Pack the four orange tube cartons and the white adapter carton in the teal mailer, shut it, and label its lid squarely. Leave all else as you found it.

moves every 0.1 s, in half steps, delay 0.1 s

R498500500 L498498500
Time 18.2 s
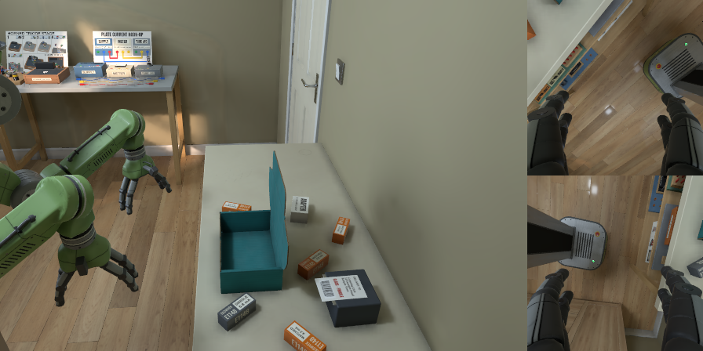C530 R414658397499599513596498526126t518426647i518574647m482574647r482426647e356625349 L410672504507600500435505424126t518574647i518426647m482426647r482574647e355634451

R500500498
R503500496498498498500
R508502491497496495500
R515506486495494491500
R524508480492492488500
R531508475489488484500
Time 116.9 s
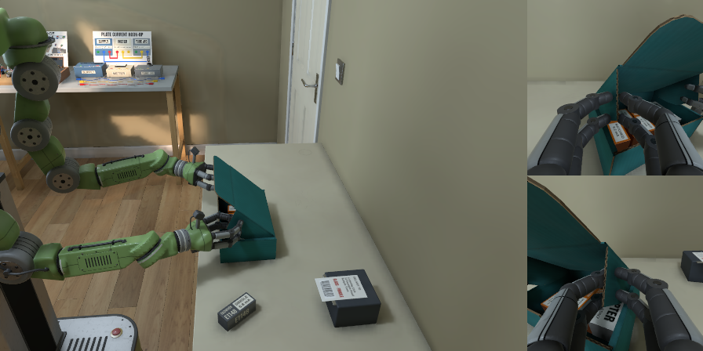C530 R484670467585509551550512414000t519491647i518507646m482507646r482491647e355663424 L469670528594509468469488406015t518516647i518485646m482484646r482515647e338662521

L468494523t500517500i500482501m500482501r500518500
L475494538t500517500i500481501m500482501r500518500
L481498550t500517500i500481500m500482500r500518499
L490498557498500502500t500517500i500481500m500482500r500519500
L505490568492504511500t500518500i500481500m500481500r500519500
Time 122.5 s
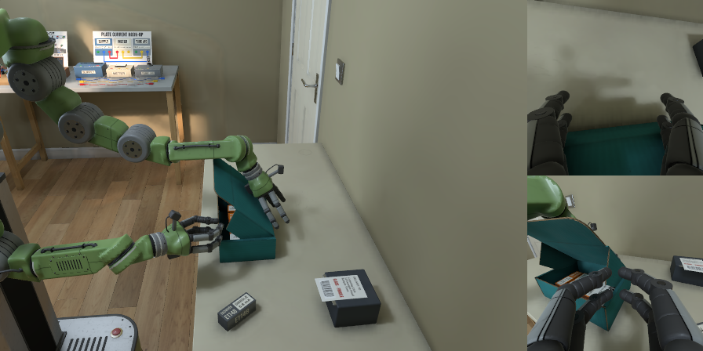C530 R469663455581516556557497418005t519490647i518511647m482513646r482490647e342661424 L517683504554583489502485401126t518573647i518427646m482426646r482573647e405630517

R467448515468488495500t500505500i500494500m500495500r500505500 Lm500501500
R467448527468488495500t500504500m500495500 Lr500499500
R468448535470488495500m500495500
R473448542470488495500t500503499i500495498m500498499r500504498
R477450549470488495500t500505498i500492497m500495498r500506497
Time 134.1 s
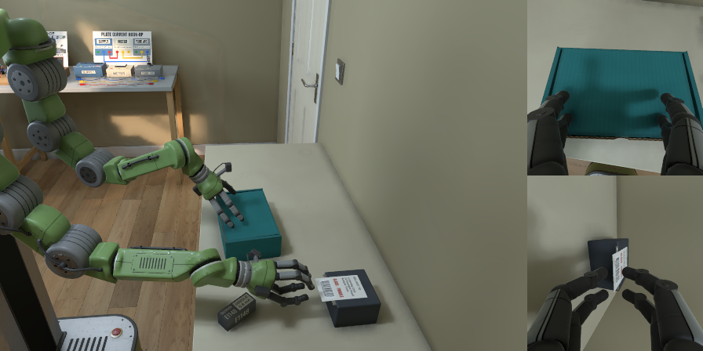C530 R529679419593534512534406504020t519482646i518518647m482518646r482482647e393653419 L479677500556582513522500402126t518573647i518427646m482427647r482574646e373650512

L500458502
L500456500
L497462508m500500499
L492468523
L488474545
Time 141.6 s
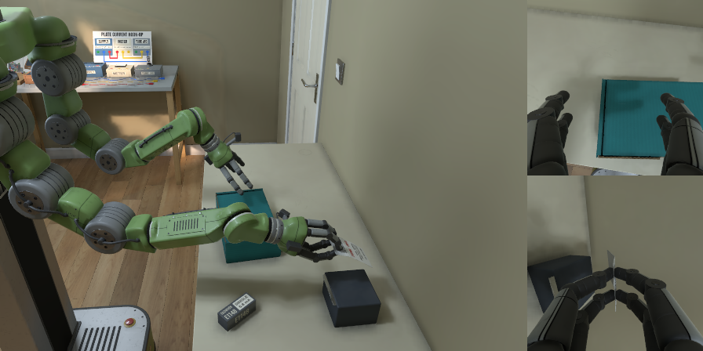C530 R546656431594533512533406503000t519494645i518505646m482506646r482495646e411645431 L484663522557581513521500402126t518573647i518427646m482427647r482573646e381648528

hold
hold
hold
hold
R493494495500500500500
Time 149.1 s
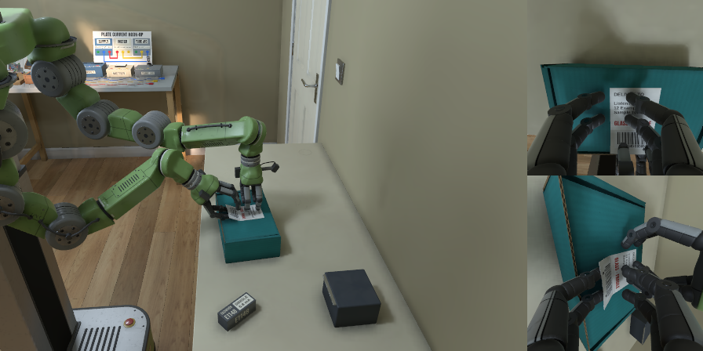C530 R479675497570570515569429514027t519476646i518519646m482518646r482477646e375656446 L493678508501600500521500402029t518523647i518478647m482478646r482523646e417621521

R488496498t500509498i500487496m500488496r500514496
R488496498t500514496i500482493m500483493r500519494
R488494498i500487495m500487495 Li500498501r500503502
R486492498t500506499i500495499m500494499r500508498
R484490497t500502500i500502502m500500502r500505499
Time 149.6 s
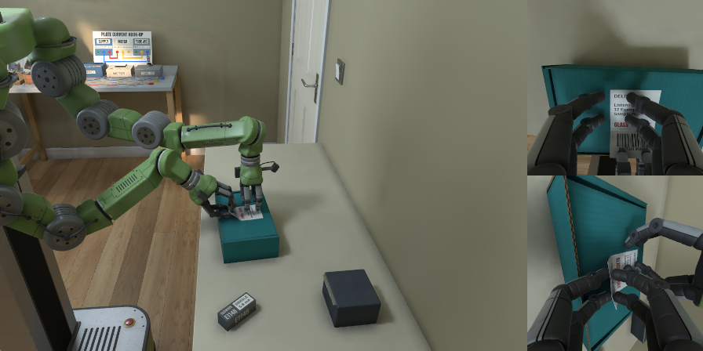C530 R477675496570570515569429514000t519487644i518502641m482504641r482490644e373656445 L493678507501600500521499402030t518524647i518478647m482478646r482523646e417621521

Rt500500501i500504503m500503503r500502500 Li500498500
Lt500499500
Ri500503502m500502502r500501500
Rt500497501i500511503m500511502r500493501
Rt500494501i500513502m500513502r500489501 Lt500498499
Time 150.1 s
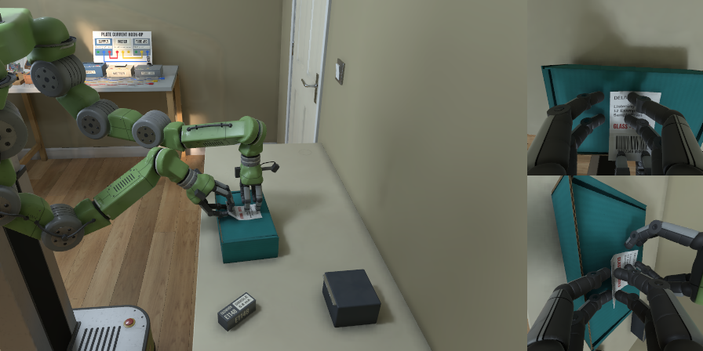C530 R476674496569570515569429514006t519486645i518508645m482509645r482488646e373656445 L493678507501600499521499402032t518525647i518477647m482478646r482522647e417621522

Rr500489500 Lr500505501
Rt500497501i500506501r500493500
Lt500498499
R494498499r500498499 Lt500497500
R494498499500502502500r500499499 Lt500499500r500503501
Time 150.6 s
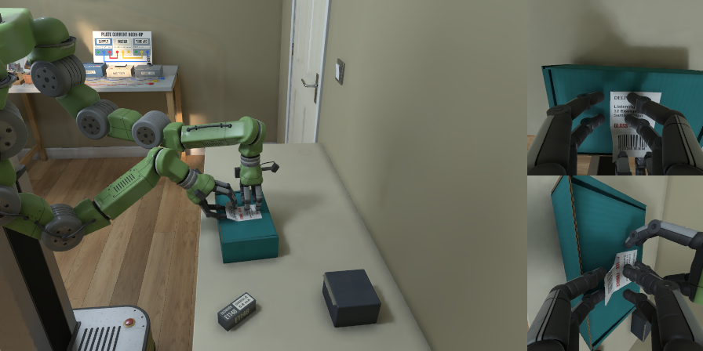C530 R476674496569570515569429514022t519481647i518519647m482519646r482478647e373656445 L493678507501600500521500402030t518523646i518477646m482478646r482523646e417621521

R494498499500504502500r500500499 Lt500497500i500505499m500506499r500494499
R492498501r500502500 Lt500493498i500511497m500511497r500488497
R490500500r500503500 Lt500492498i500513496m500512496r500487496
R490498498r500503500 Lt500501501i500496501m500495501r500504501
R488496498 Lt500505502
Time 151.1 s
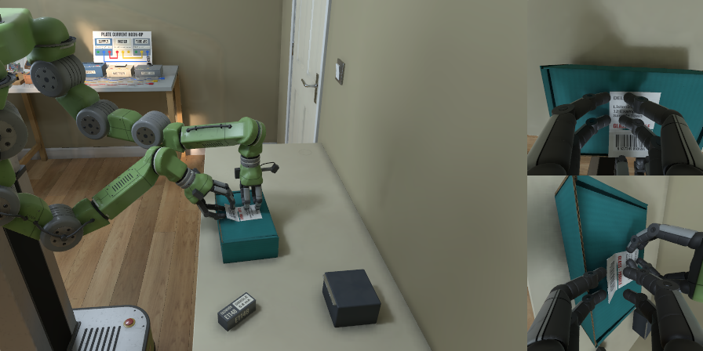C530 R474674496569571514570430513022t519481647i518519647m482519647r482479647e372656445 L493679507501600500521500402015t518518645i518487643m482488643r482513644e417621521

R482496499 Li500491503
R482496499 Lt500506502r500505501
Lt500506502i500496501r500505501
Lr500505501
Lt500506502i500495501
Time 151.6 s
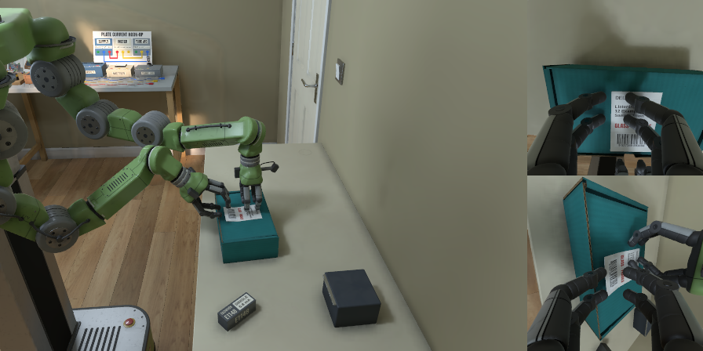C530 R471673495569571514570429513022t519481647i518519647m482519647r482481646e370656443 L493678508501600500521500402026t518521646i518479646m482478646r482521646e417621522

Lr500504501
Lt500507503i500496502r500504502
hold
R500502500
Lt500507502r500504501
hold
Lt500507502i500496501
hold
R498500498t500499500i500501500m500501500r500499500 Lt500502501i500500501m500501500r500500501
R486490489501502492500t500493500i500507500m500507500r500493500 L496504499t500497499i500505499m500504499r500495499
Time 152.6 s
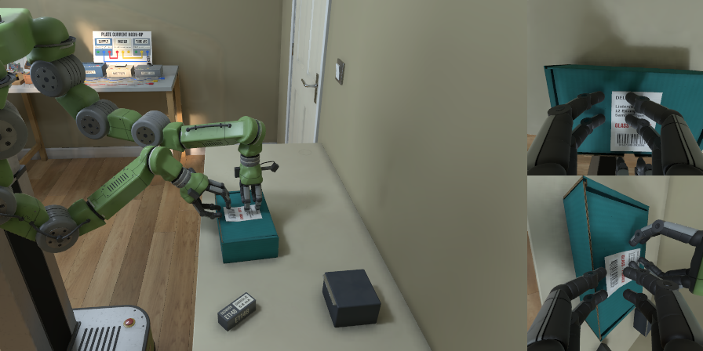C530 R471674495569571514570430513022t519481647i518519647m482519647r482481646e370656443 L493678508501600500521500402029t518522647i518477647m482478646r482523647e417621522

R469478480503502484500t500487500i500512500m500512500r500488500 L496494497t500483493i500525490m500524491r500475490
R469472470502500486500t500484500i500516500m500516500r500484500 L501492484500502502500t500470485i500541477m500539479r500459477
R480472464503502492500t500483500i500518500m500518500r500482500 L505490468500504500500t500470484i500539475m500538476r500461475
R493478456506508501500 L505496468t500511505i500486507m500487506r500513506
R501484447511514506500 L504502478t500511506r500513507
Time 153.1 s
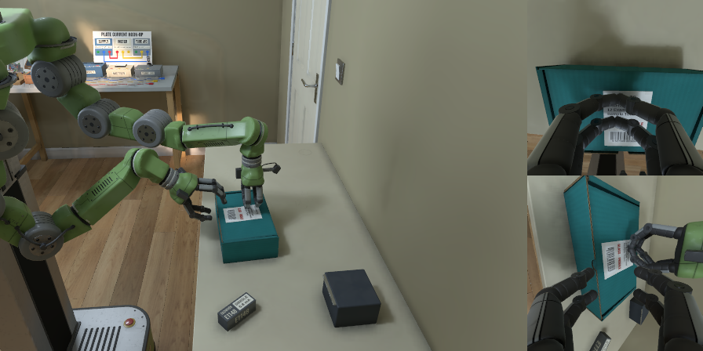C530 R466668487575565514565424509065t519459647i518540647m482540647r482460647e362657437 L494677503500600500519500402000t518508642i518496640m482494641r482506641e419618519

R504484444515518509500 L500510490
R502486441518522511500 L496512497
R504486442518524511500 L482510499i500497501
R505488446518522511500 L466510496t500503501i500497501
R511486449518522511500 L448510493t500503501i500497501r500501500
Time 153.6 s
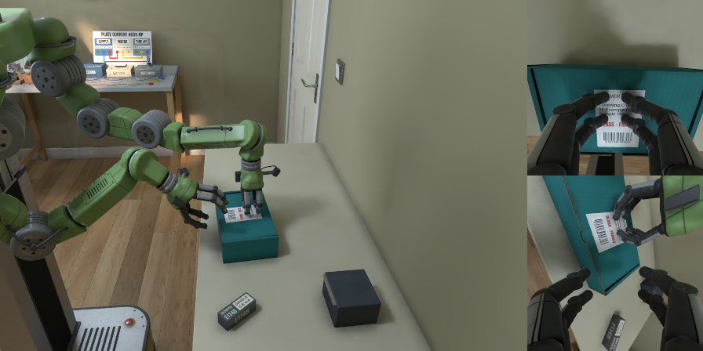C530 R468664472570570512571431485069t519457647i518542647m482543647r482457647e361655436 L492678501501600500519500402017t519516646i518484646m482482646r482517647e416620518

R515484450518522513500 L437510491t500504501i500497501
R520484453517522517500 L439508492i500497501e455538502
R526484456519520518500e549486508 L450508494r500501500
R534486455521520518500e560488506 L470498495
R538486454523520518500e561480500 L489488494e496498499
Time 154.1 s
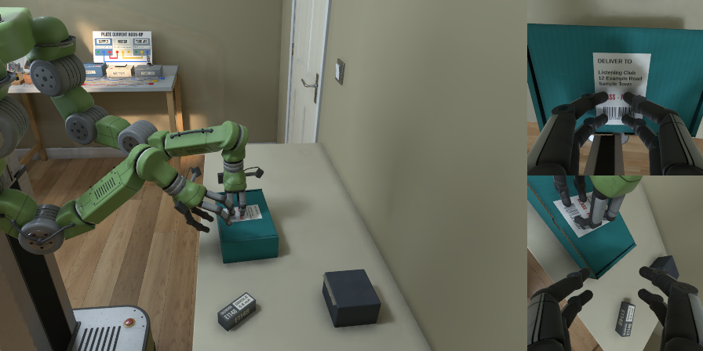C530 R473661461563577512575445462069t519457647i518542647m482543647r482457647e368652438 L481678499502600500519500402020t519518647i518482646m482482646r482518647e407628519

R542484456525518520500 L519484493
R542486458525518519500 L548490492t500499500i500501500
R546486459527518519500 L566496493
R548486459530516517500 L568498495
R533488473520512512500e537482486 L547506498e544452493
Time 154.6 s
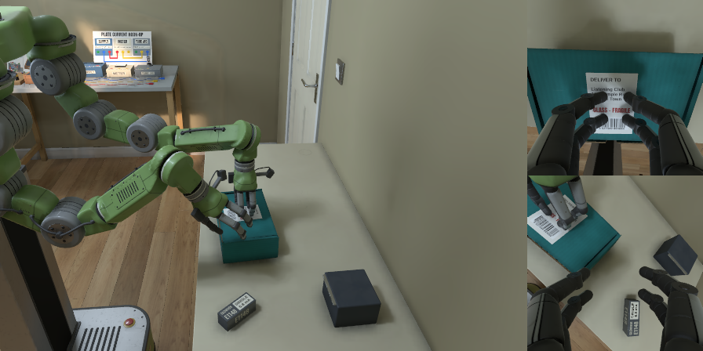C530 R485658450550584522574471439069t519457647i518542647m482543647r482457647e384645436 L491677497499600500519501402021t519519647i518481647m482482646r482518647e414621517

R512494490 L518516501
L489514502
R493498503500500498500 L467512501
R497500504 L450510496
L437510491
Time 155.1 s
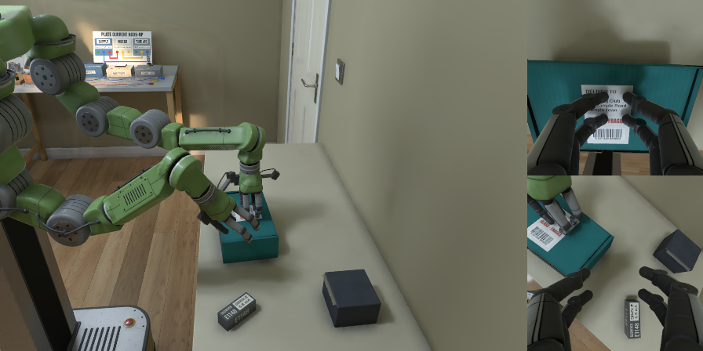C530 R488657447549583526573478435069t519457647i518542647m482543647r482457647e390642434 L491678496501600500519500402019t519518647i518483646m482482646r482518647e415620516

L439510492
L446508493t499501500
L464496500
L479480506i500498500
L493478507
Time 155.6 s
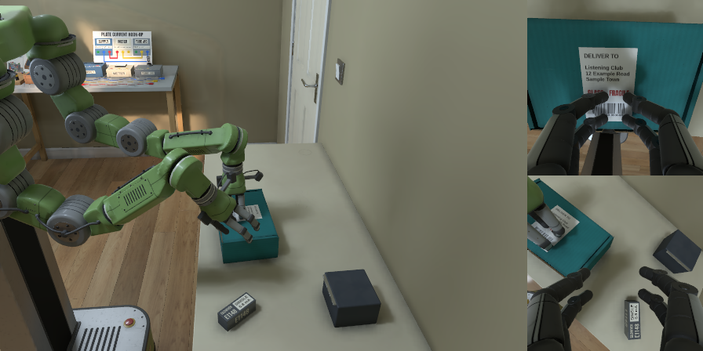C530 R488657447549583526573478435069t519457647i518542647m482543647r482457647e390642434 L480677495501600500519500402020t518518647i518482647m482482646r482518647e406625517

L497488504
Li500501500
Li500501500
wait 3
R495496503 L495498503
hold
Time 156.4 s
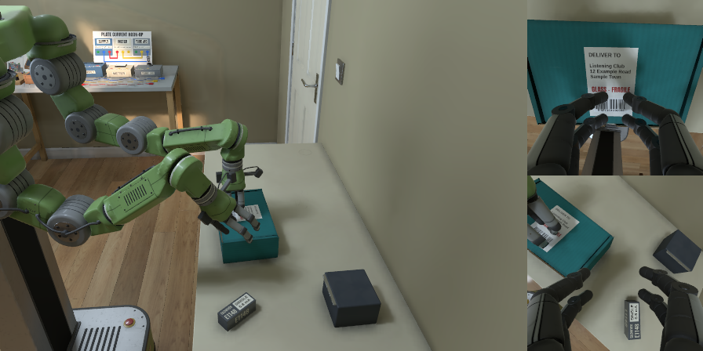C530 R488657447549583526573478435069t519457647i518542647m482543647r482457647e390642434 L480676495500600500519500402020t518518647i518482646m482482646r482518647e406624517

hold
hold
L496474522499504492500t500505500i500495500m500495500r500505500
L492450545497508483500t500510500i500489500m500489500r500510500
L490440567496512477500t500515500i500484500m500485500r500515500
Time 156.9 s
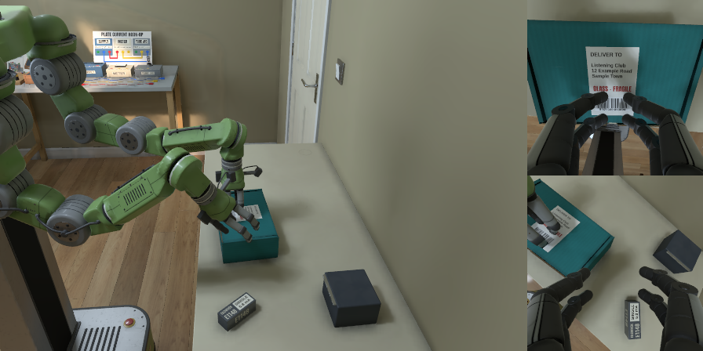C530 R488657447549584526573478435069t519457647i518542647m482543647r482457647e390642434 L480672498504600500517499402025t518521647i518480646m482480646r482521647e403625520

L489446577497514473500t500515500i500484500m500484500r500516500
L488454579496516475500r500511500
L491462576496514477500
L493468576495514479500
L491472576495514479500
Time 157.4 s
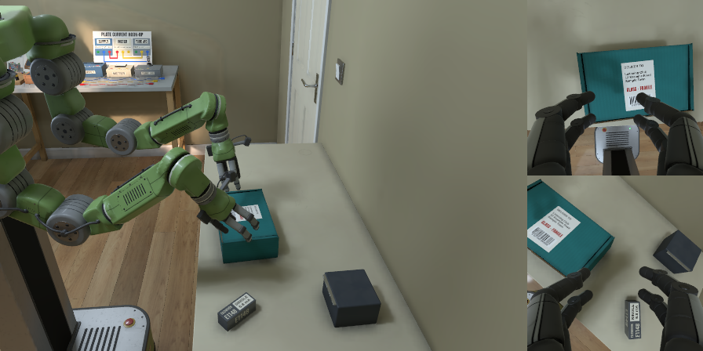C530 R487657448549583526573478435069t519457647i518542647m482543647r482457647e390642434 L478660517526596494504492400059t518538647i518463646m482462646r482537647e391632530

L491474578495514481500
L490478580495512481500
L490482583495514481500
L490490580495514483500
L494494550
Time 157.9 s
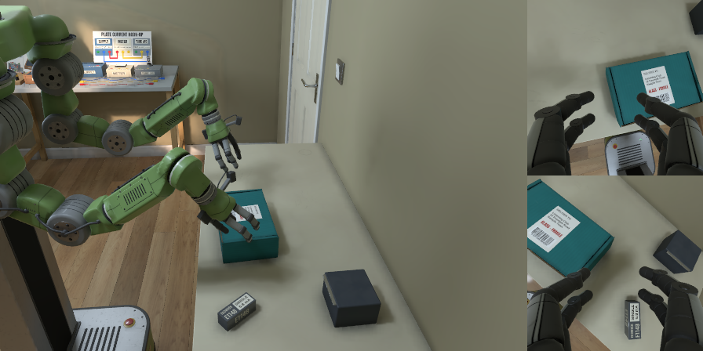C530 R488657448549583526573478435069t519457647i518542647m482543647r482457647e390642434 L476654538542590485489489401060t518538647i518462646m482462646r482538647e383636539

L497498518499502496500
hold
R498500498
hold
hold
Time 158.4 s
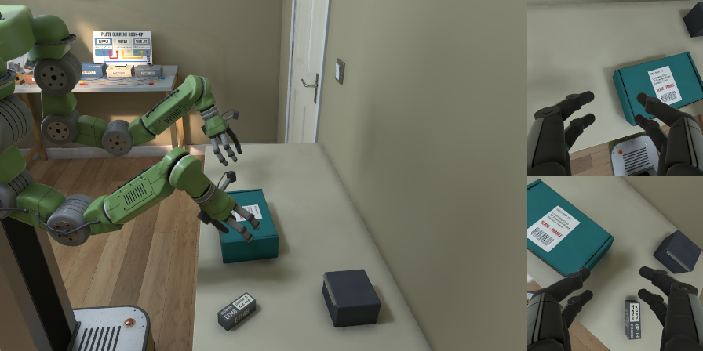C530 R488657448549584526573478435069t519457647i518542647m482543647r482457647e390642434 L476653542544588483486488402060t518538647i518462646m482462646r482538647e382637540

hold
hold
hold
hold
hold
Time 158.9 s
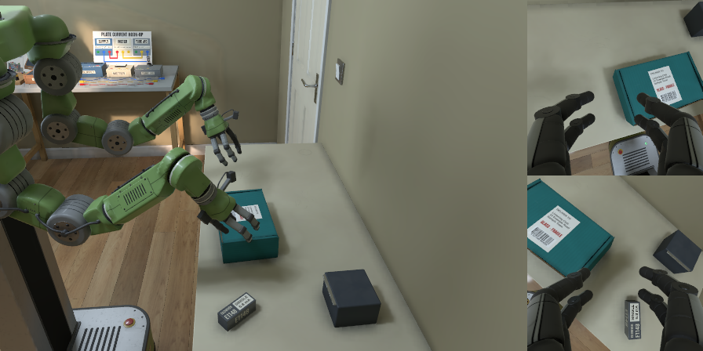C530 R488657448549584526573478435069t519457647i518542647m482543647r482457647e390642434 L476653542544588483486488402060t518538647i518462646m482462646r482538647e382637540

hold
hold
hold
hold
hold
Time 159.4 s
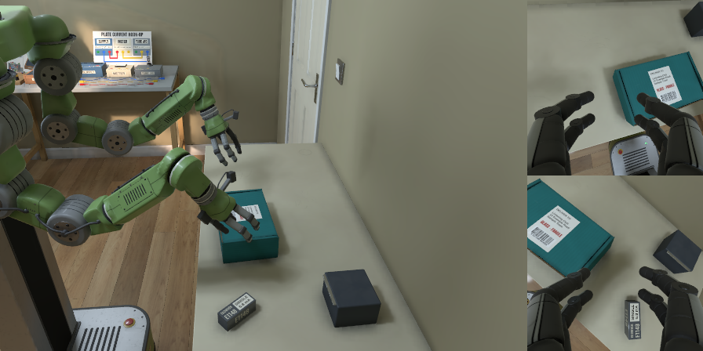C530 R488657448549584526573478435069t519457647i518542647m482543647r482457647e390642434 L476653542544588483486488402060t518538647i518462646m482462646r482538647e382637540

done
